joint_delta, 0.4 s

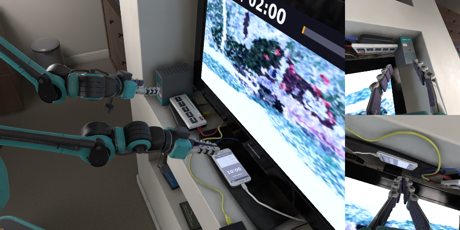R joints -35 62 115 11 30 -19, 780 381 90, 65 58 -49, -70 71 -10, 5. L joints 16 18 137 -56 63 73, 505 514 155, 22 84 -50, -97 26 1, 60. Torso joints 153. Camera 889 -229 757, -27 70 -66, 93 37 1

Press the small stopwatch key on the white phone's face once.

R520360563536507459552 L501501500501500499500
